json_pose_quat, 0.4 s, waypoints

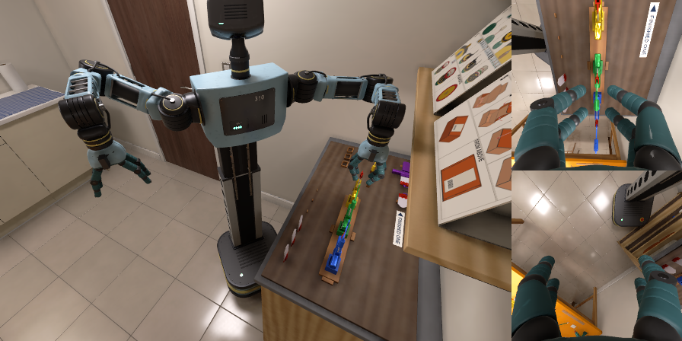R 225 -431 1269, 0 0 -100, 0 100 0, 112, tips 19 -66 131, 19 66 131, -19 66 131, -19 -66 131. L 414 283 1187, 2 -5 -100, 77 64 -2, 28, tips 19 22 131, 19 -22 131, -19 -21 131, -19 21 131. Base. Camera 819 -240 1725, -71 26 -66, 37 93 -3
{"right": {"position": [0.225, -0.431, 1.269], "rotation": [0.001, 0.000, -1.000, -0.001], "gripper": 0.112, "thumb": [0.019, -0.066, 0.131], "index": [0.019, 0.066, 0.131], "middle": [-0.019, 0.066, 0.131], "ring": [-0.019, -0.066, 0.131]}, "left": {"position": [0.414, 0.283, 1.187], "rotation": [0.018, 0.422, 0.906, -0.021], "gripper": 0.028, "thumb": [0.019, 0.022, 0.131], "index": [0.019, -0.022, 0.131], "middle": [-0.019, -0.021, 0.131], "ring": [-0.019, 0.021, 0.131]}, "base": [0.000, 0.000, 0.000]}

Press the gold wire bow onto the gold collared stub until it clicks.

{"right": {"position": [0.224, -0.430, 1.269]}, "left": {"position": [0.342, 0.369, 1.150], "rotation": [0.015, 0.426, 0.904, -0.019], "gripper": 0.027, "middle": [-0.019, -0.022, 0.130], "ring": [-0.019, 0.022, 0.131]}}
